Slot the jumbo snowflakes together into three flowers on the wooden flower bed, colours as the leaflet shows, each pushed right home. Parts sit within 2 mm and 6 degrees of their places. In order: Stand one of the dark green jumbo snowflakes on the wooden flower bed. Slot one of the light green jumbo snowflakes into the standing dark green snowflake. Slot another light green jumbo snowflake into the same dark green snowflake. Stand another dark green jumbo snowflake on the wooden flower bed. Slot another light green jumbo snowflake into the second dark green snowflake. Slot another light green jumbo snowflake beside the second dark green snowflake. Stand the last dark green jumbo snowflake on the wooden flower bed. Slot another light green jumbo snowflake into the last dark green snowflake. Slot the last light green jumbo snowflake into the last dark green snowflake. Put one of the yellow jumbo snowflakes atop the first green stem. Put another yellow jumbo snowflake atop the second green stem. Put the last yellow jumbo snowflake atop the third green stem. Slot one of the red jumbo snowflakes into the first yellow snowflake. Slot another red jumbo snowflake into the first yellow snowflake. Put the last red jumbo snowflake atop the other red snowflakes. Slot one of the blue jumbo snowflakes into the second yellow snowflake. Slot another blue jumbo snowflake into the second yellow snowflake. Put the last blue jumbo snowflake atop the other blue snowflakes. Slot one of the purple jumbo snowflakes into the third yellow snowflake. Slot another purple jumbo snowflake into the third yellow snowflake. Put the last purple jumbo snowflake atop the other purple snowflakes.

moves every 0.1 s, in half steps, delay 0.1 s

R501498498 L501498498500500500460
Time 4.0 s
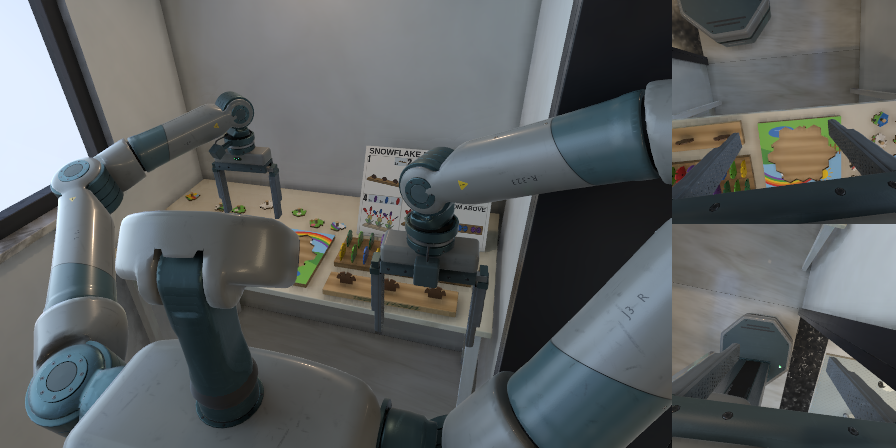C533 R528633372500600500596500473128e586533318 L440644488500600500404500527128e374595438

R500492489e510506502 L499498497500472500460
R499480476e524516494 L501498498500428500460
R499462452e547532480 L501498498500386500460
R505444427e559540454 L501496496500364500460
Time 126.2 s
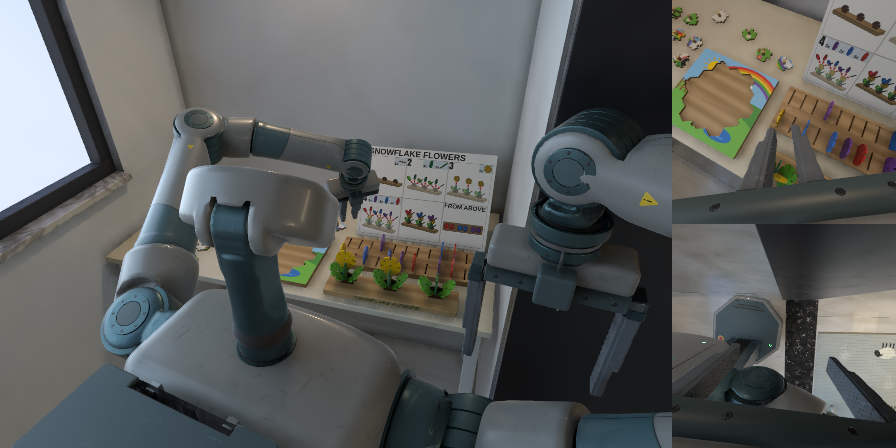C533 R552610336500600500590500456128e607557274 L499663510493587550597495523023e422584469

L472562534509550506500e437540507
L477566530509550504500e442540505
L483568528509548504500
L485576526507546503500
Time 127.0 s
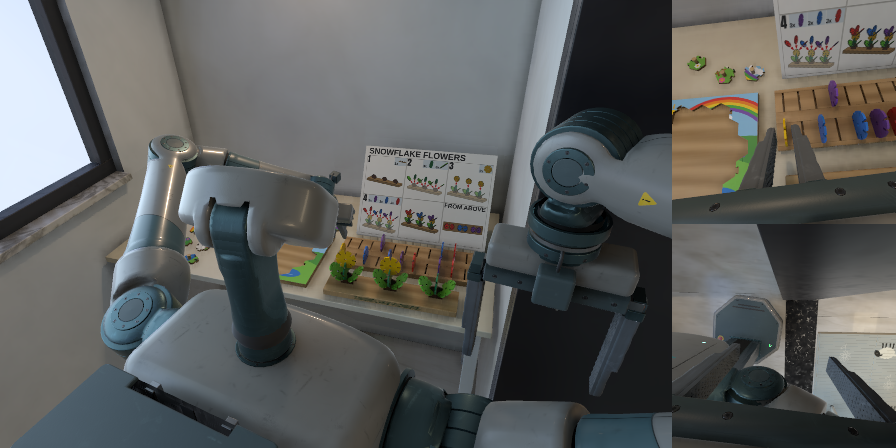C533 R552610336500600500590500456128e607558274 L493686520516582554596500472023e404599471

L502534507
L501516503
hold
L498502499
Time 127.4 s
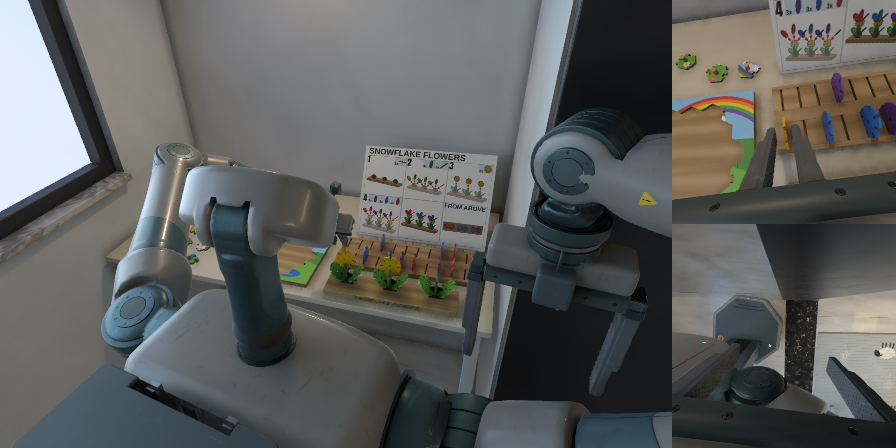C533 R552610336500600500590500456128e607557274 L494693522517582555595500470023e405603472

hold
hold
hold
L500518504
L503540510
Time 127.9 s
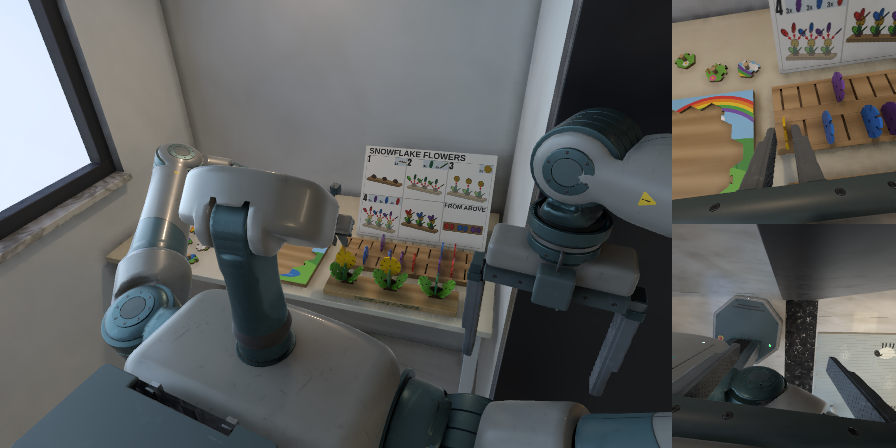C533 R552610336500600500590500456128e607557274 L494693522517582555595500470023e405603472

L504556512
L504556512
L503540510
L502524505
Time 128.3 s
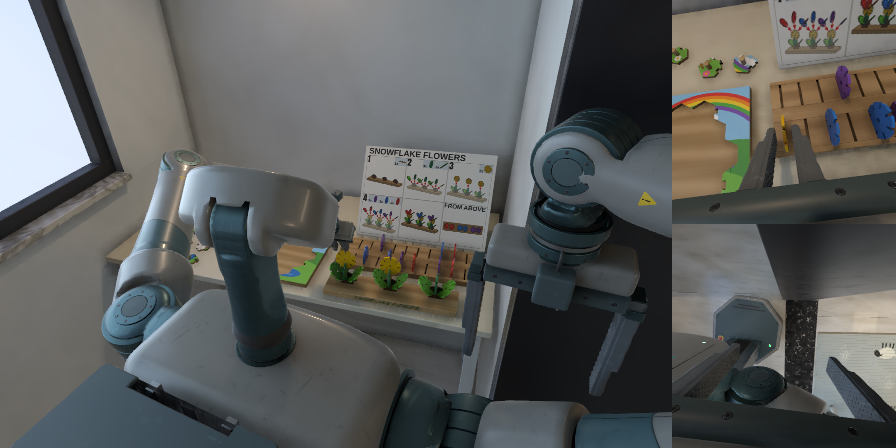C533 R552610336500600500590500456128e607557274 L494701524517582555595500470023e407608473

hold
hold
hold
L498500499500502500478
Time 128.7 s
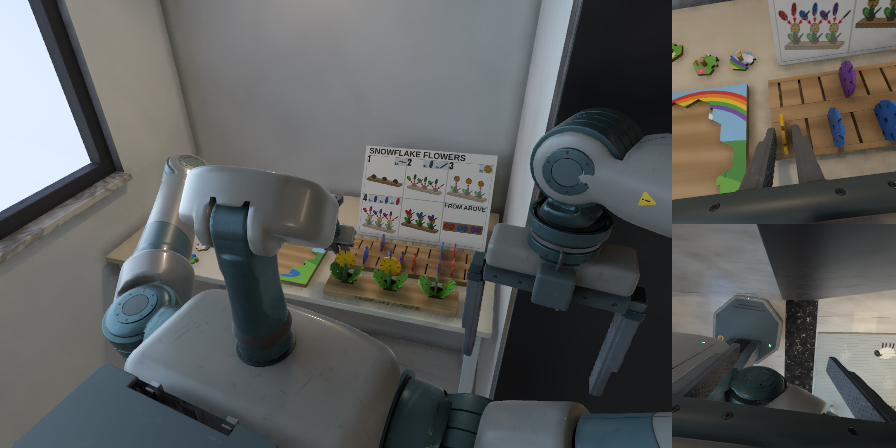C533 R552610336500600500590500456128e607557274 L495704525517582555595500470023e408611473

hold
hold
hold
hold
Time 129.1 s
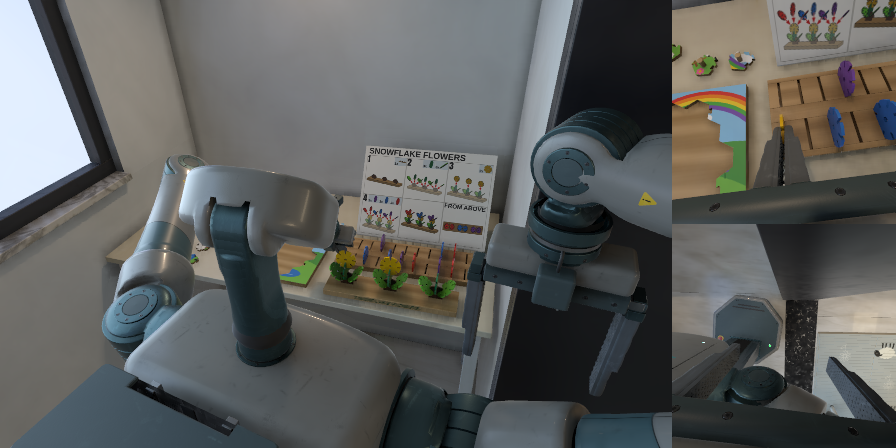C533 R552610336500600500590500456128e607557274 L495704525518582555595500469004e408611473

hold
L499478497e501482498
L501452498e501466496
L515416495e505444493
L532392491500504500500e514438493
L550398483500518500500e514444493
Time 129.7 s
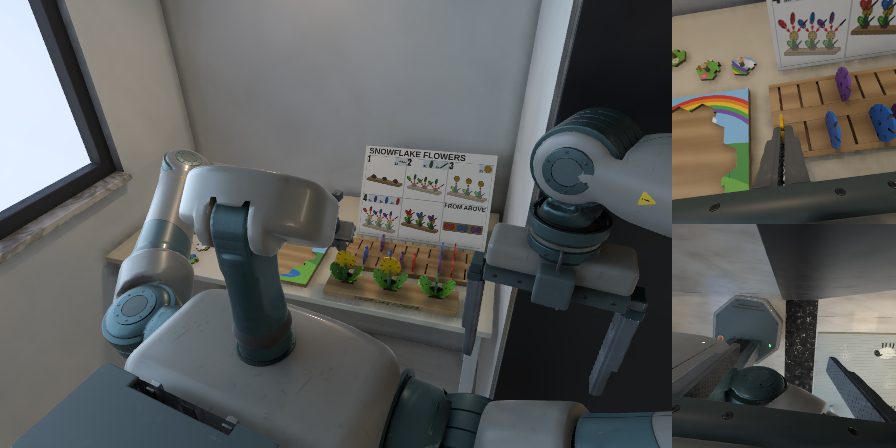C533 R552610336500600500590500456128e607557274 L495698525518582555595500469004e408606473

L561416477500532500500e509456493
L566438470500544500500e507468494
L567450466500550500500e504476495
L569456461498552499500e506480496
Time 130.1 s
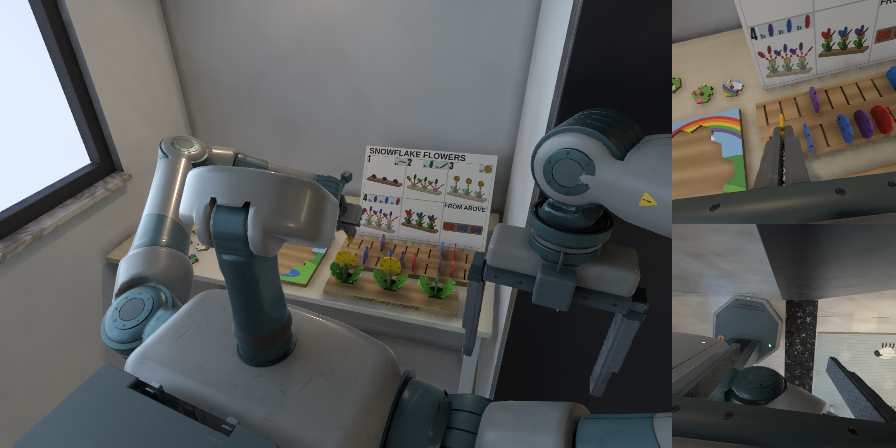C533 R552610336500600500590500456128e607557274 L504684522525582552590501457004e409598472

L568458458499552497500e508482497
L570462454499552497500
L568464452501552498500
L567464449501552498500
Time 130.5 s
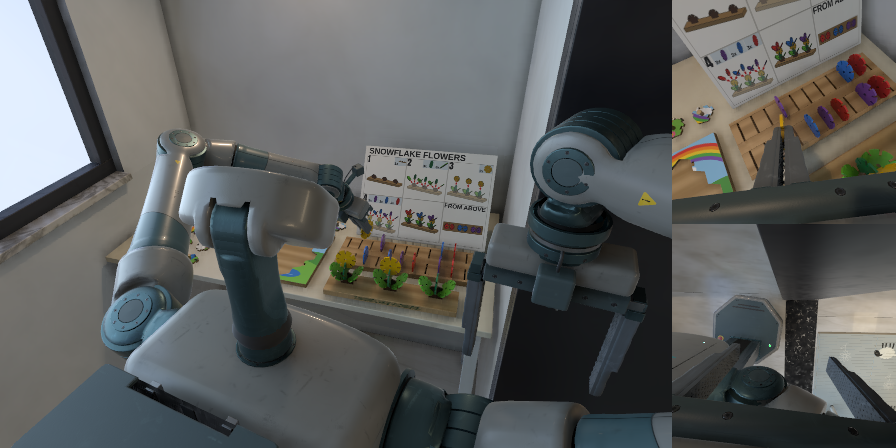C533 R552610336500600500590500456128e607558274 L515678516538582542574500433004e410595471

L566466447500552500500
L564468446500552500500
L563470443500552500500
L561472442501552498500e528508505
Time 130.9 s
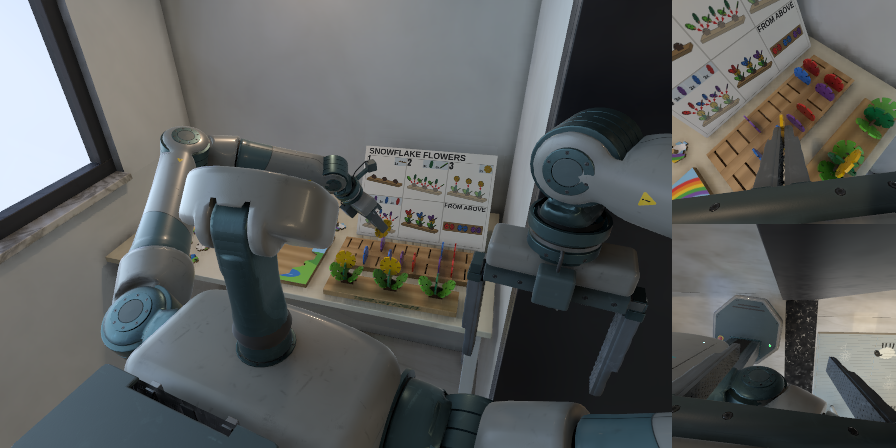C533 R552610336500600500590500456128e607558274 L526672508549582530552500414004e413594471

L563472439499552497500
L561474438499552497500
L560476435500552500500
L558478435500552500500
